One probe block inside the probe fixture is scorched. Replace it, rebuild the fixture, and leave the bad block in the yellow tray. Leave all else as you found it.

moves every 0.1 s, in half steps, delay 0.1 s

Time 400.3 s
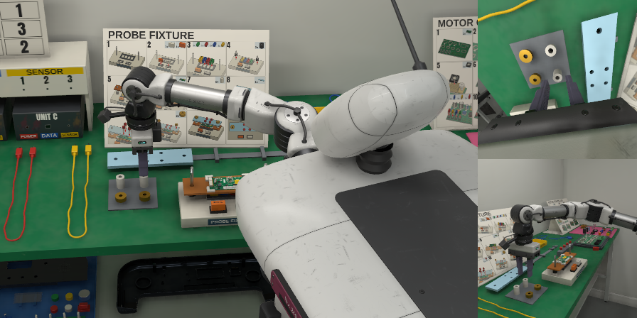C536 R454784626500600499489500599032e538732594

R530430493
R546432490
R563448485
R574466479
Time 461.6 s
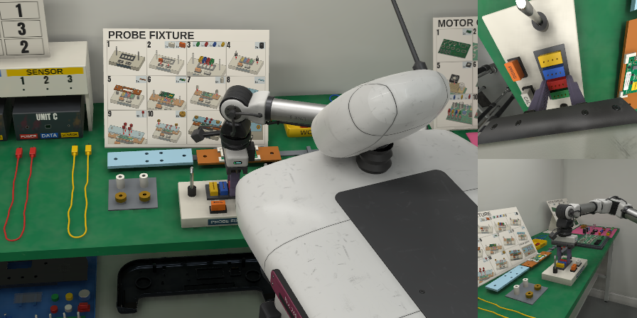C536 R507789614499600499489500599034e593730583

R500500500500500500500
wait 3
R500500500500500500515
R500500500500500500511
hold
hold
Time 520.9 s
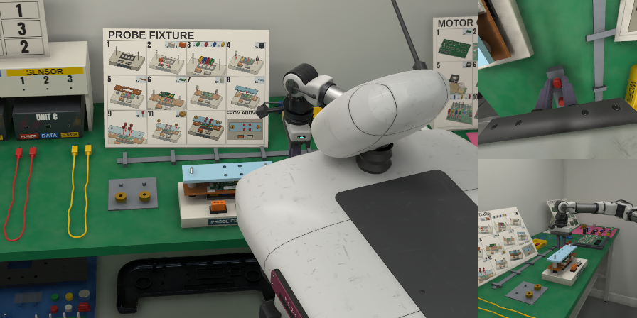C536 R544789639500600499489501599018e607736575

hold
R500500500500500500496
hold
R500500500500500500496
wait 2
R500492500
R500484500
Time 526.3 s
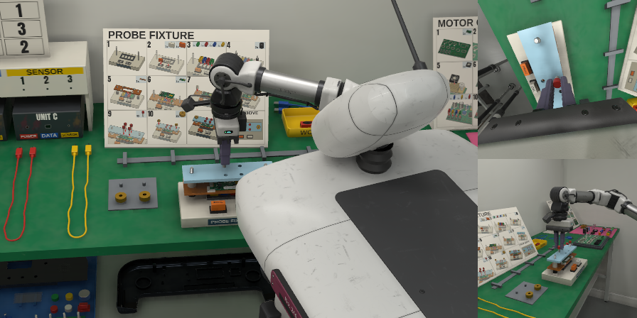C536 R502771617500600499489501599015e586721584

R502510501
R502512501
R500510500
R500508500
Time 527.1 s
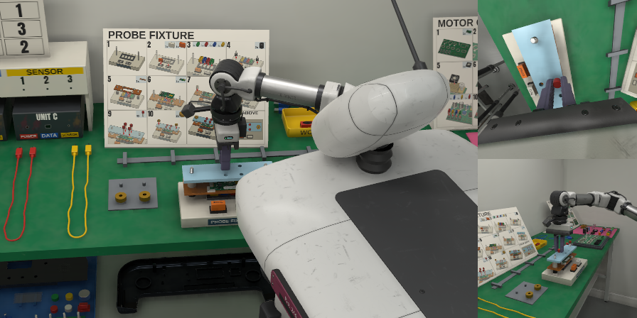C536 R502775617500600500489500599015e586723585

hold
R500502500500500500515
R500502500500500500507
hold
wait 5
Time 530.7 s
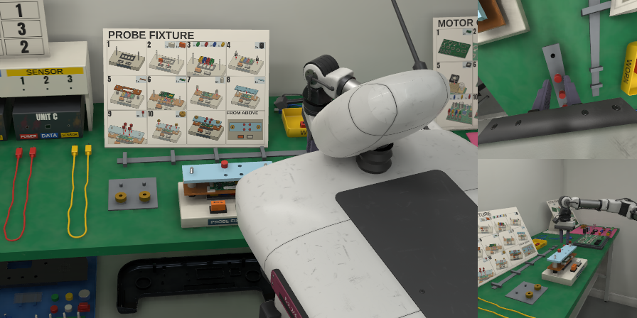C536 R555783640500600500489500599026e612734570

hold
hold
R502504501
R502510501
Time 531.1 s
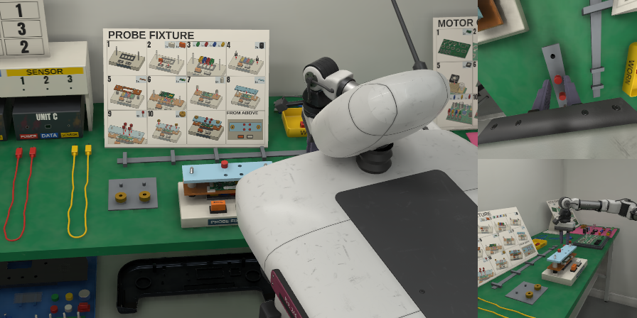C536 R555784640500600500489500599026e612734570

R502514501
R501516503
R501516503
R500512500
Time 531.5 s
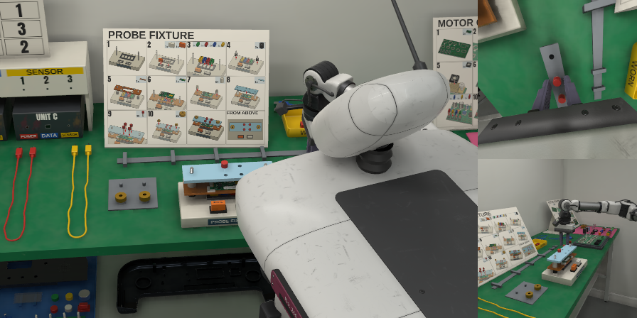C536 R555788640500600500489500599026e612735570

R500506500
hold
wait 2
R500500500500500500496
hold
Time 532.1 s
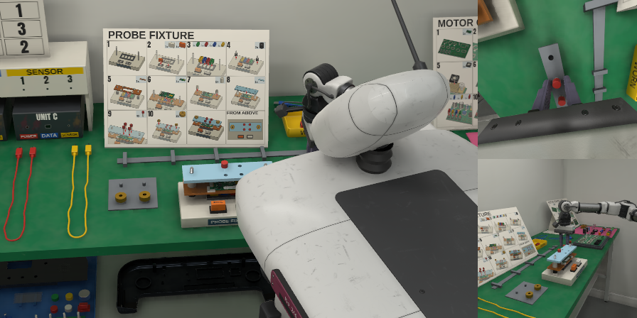C536 R555789640500600500489500599026e613736570

hold
R500500500500500500496
hold
R500500500500500500496
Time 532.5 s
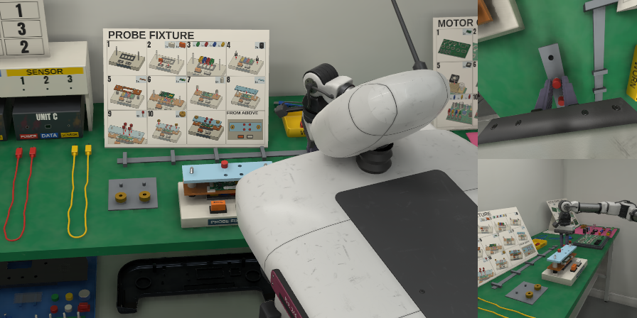C536 R555789640500600500489500599019e613736570

hold
R500500500500500500496
hold
R500500500500500500496
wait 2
R500492500
R500486500
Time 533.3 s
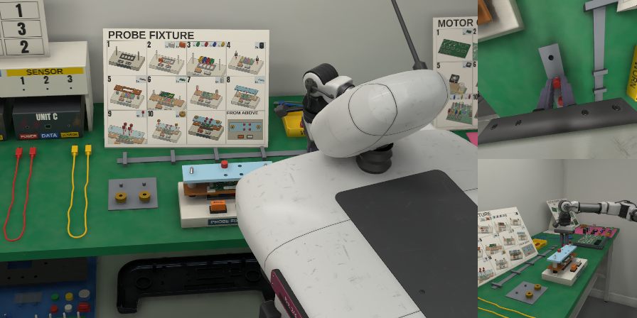C536 R555789640500600500489500599015e613736570

R500478500
R499474502
R499472502
R499470502
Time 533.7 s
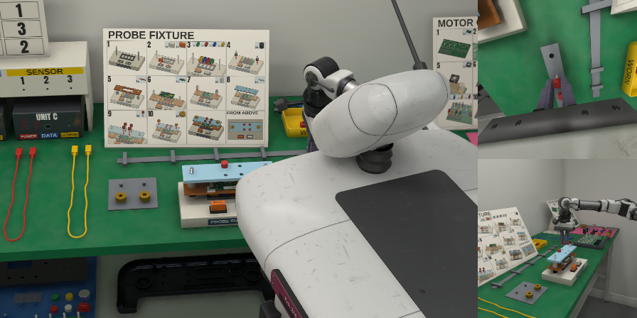C536 R555784640500600499489501599015e612734570

R500460500
R501450498
R498438499
R494426499
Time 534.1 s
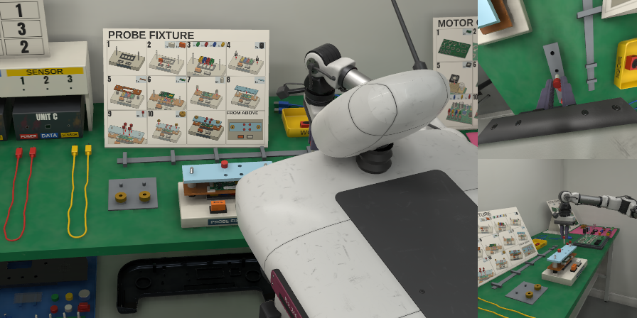C536 R555775640499600500489500599015e611730570

R482422491
R469428481
R452448471
R436468463
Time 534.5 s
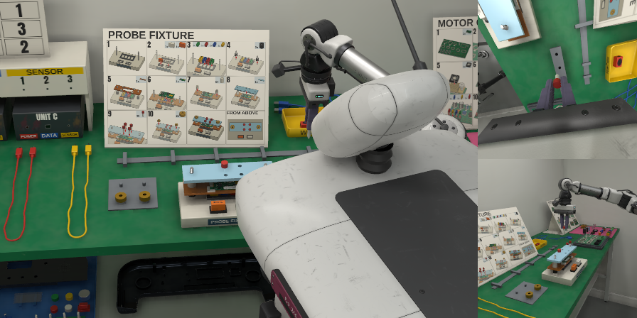C536 R550759638499600500489500599015e607722570

R427486458
R424494456
R426498457
R426500457
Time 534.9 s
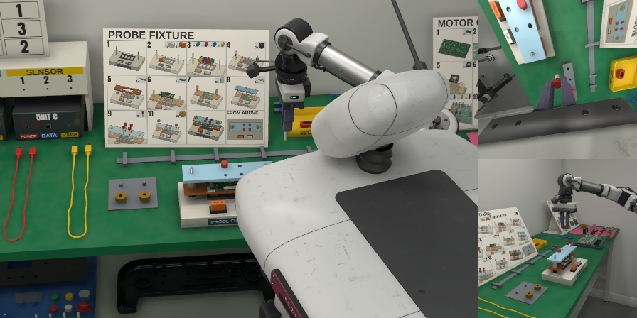C536 R535756629500600500489500599015e603718572

R428500456
R428500456
R428500456
R428500456
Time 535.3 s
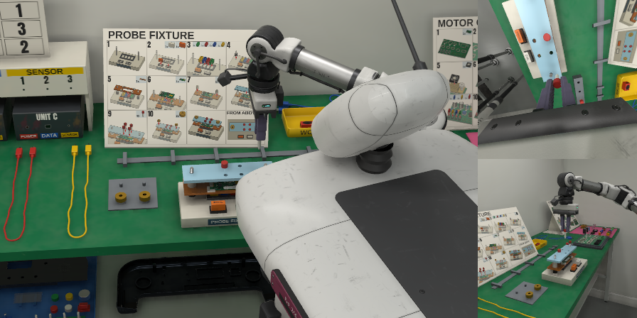C536 R519756619500600500489500599015e597716575

R432502458
R437508462
R453520474e473512521
R472530485e484534526
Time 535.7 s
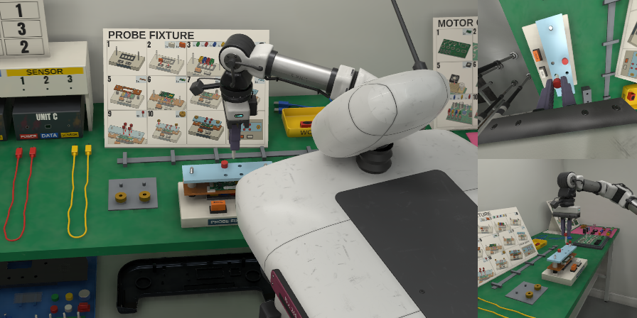C536 R505757611500600500489500599015e590713578

R487532494e496534518
R493526496
R498518499
R500514500
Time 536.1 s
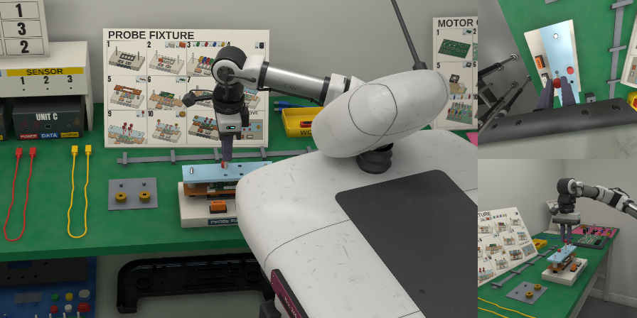C536 R502763609500600500489500599015e588719582

hold
hold
hold
R501502498
R501504498
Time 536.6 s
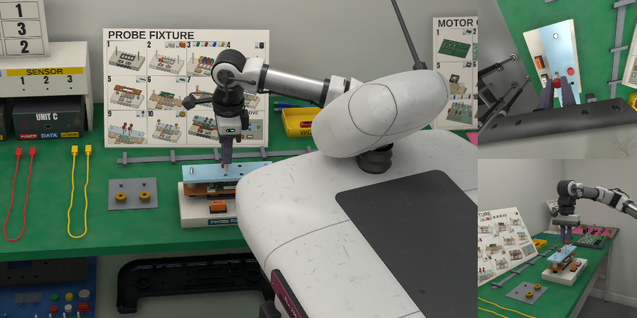C536 R503764609500600500489500599015e588720582

R500506500
hold
R500504500
R500506500
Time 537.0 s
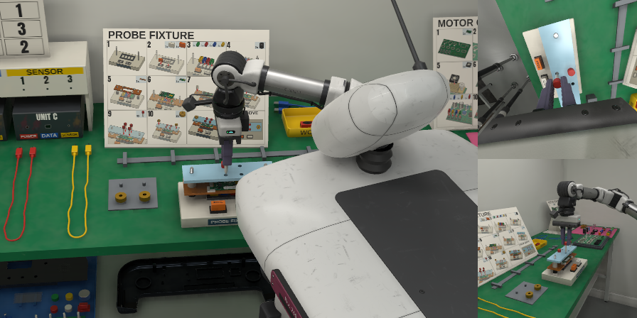C536 R503765609500600500489500599015e588720582

R500506500
R497506501
R499506502
R500506500
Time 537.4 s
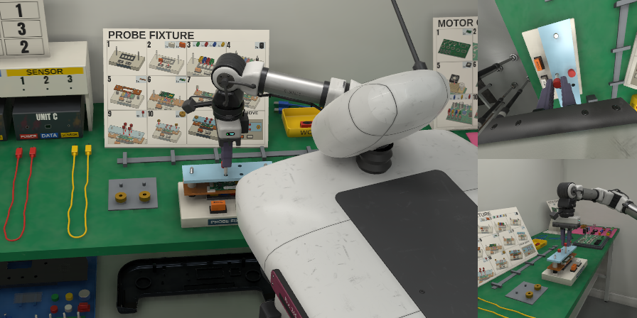C536 R502767609500600500489500599015e588721583

R501508498
R500510500
R502512501
R500512500
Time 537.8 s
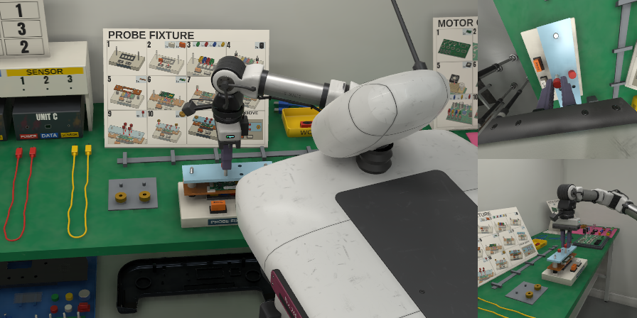C536 R502769609499600500489500599015e588721583

R500512500
R500512500
R500510500
R500510500
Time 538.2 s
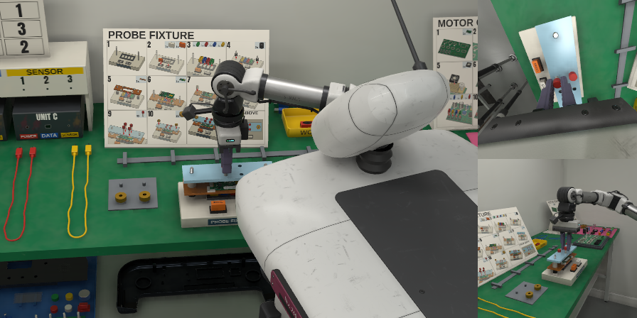C536 R503771609500600500489500599015e589722583

R500512500
R500512500
R500510500
R498508499
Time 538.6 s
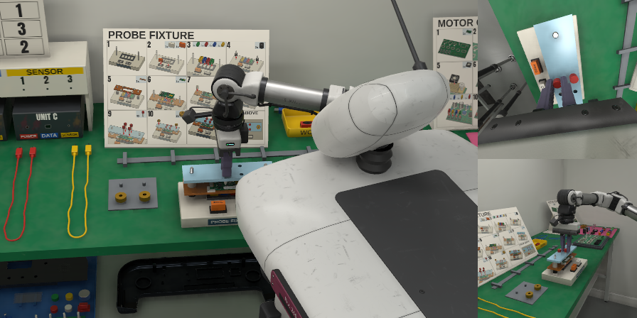C536 R503774609500600500489500599015e589724583

R498506499
R500504500
R500504500
hold
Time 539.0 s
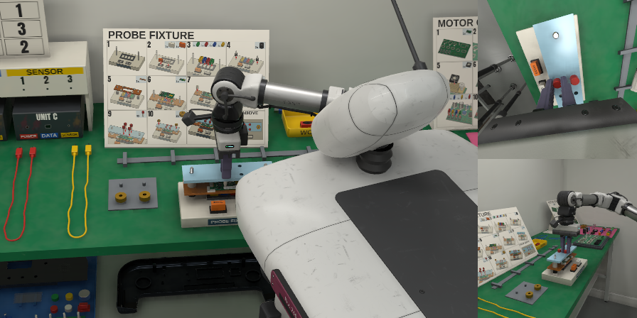C536 R502775609500600500489500599015e589724584

hold
R499500502500500500515
R499500502500500500506
R500500500
hold
R502500501500500500496
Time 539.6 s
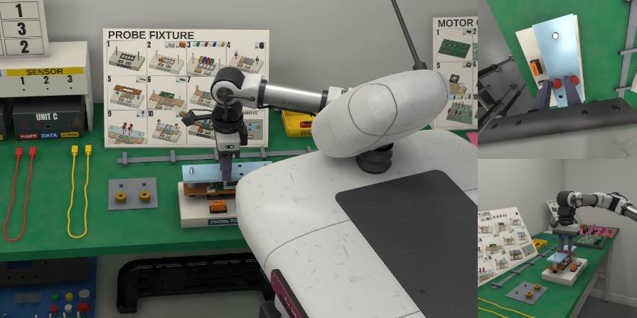C536 R502775609500600500489500599029e589724584

hold
R500500500
hold
hold
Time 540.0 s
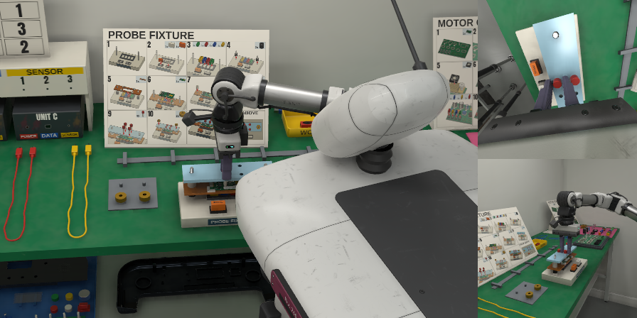C536 R502775609500600500489500599025e589724584

R500500500500500500495
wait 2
R500494500500500500505
R500486500
R500478500
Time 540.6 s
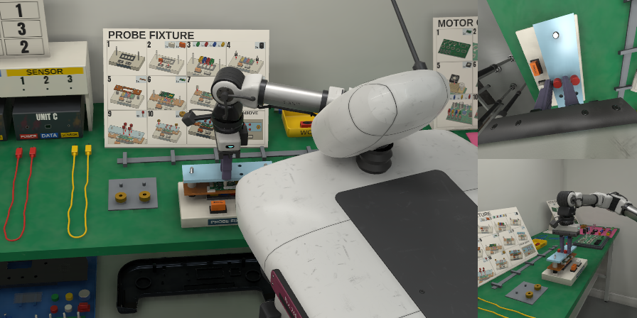C536 R502775609500600500489500599020e589724584

R504472500
R515466507
R531466514
R554478526
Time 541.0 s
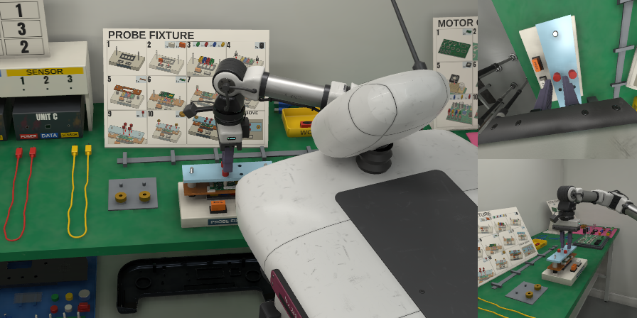C536 R504769610500600500489500599020e589722582

R571492536
R581500540
R584500539500500500505
R584500539
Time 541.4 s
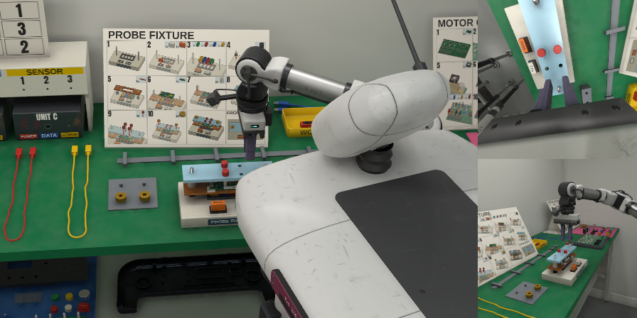C536 R518766617499600499489500599020e598723578

R584502539
R582502543
R581502544
R582500543
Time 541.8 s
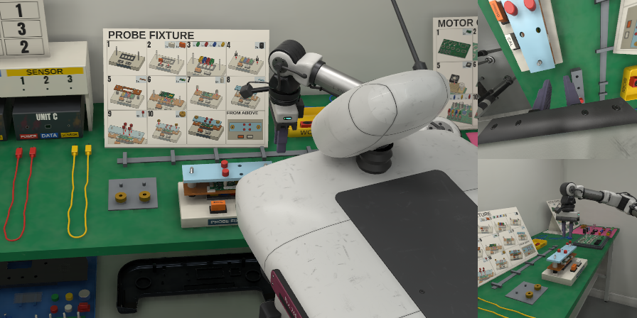C536 R535766625499600499489500599025e607726572

R583500541
R583504541
R580512542
R571530536
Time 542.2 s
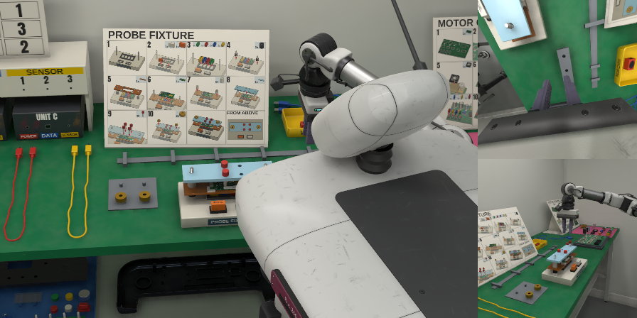C536 R553766634499600499489501599025e612728569

R559548529
R540558519
R520558510
R504548505
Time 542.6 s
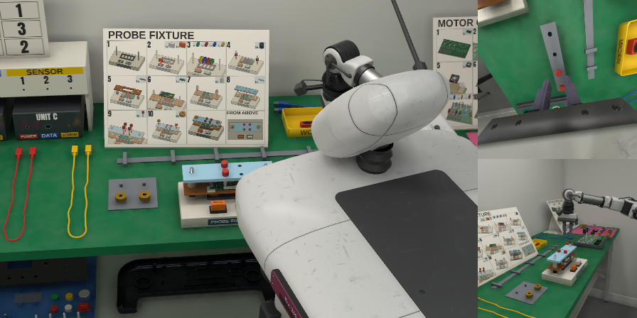C536 R566775641499600499489501599025e615733567

R499536502
R498524499
R498516499
R500508500
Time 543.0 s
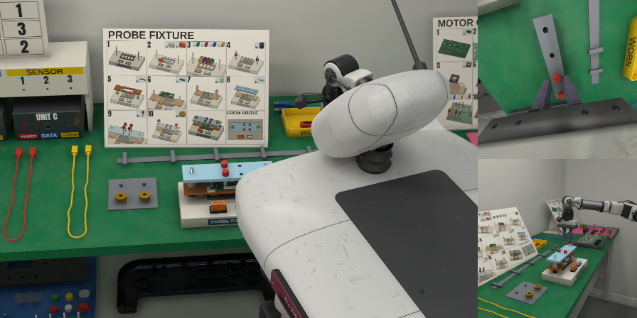C536 R566784641499600500489500599025e616737567

R500504500
hold
hold
R500504500
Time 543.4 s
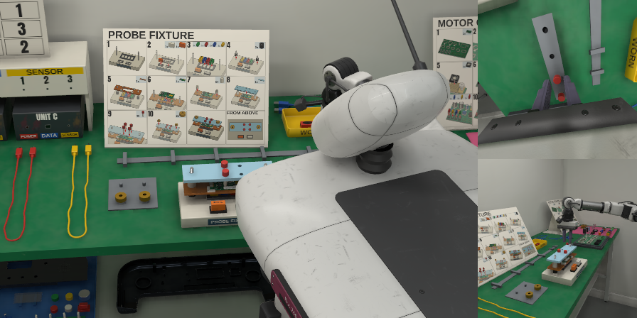C536 R566785641499600500489500599025e616738567

R500508500
R500512500
R499514502
R499512502
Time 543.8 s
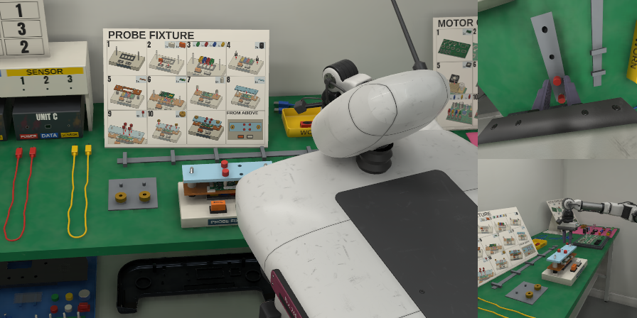C536 R566787641499600500489500599025e616739567

R499510502
hold
R500502500
hold
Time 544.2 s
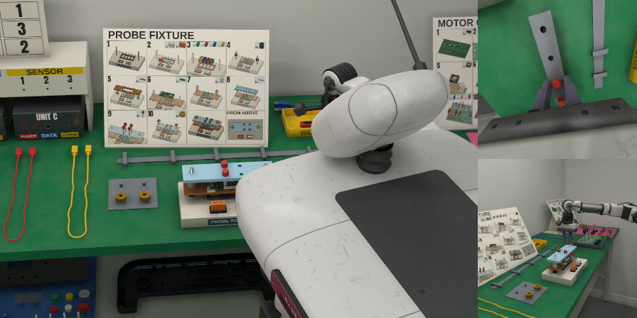C536 R566789642499600500489500599025e616740567

hold
R500500500500500500496
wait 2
R500500500500500500496
hold
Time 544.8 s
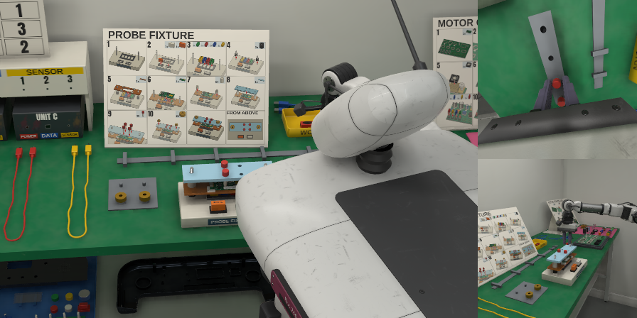C536 R566789642499600500489500599017e617740567

R500500500500500500496
hold
R500500500500500500496
hold
R500500500500500500496
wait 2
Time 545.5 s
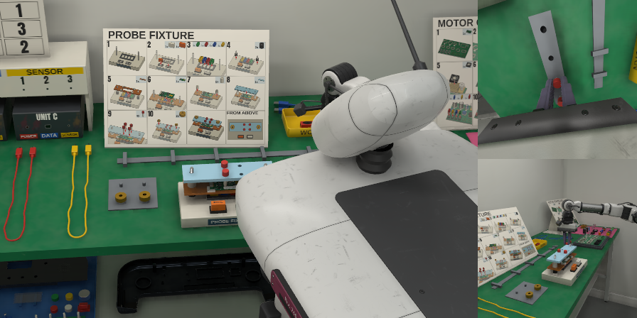C536 R566789642499600500489500599015e617740567

R500494500
R499486497
R499476497
R500470500
R500468500
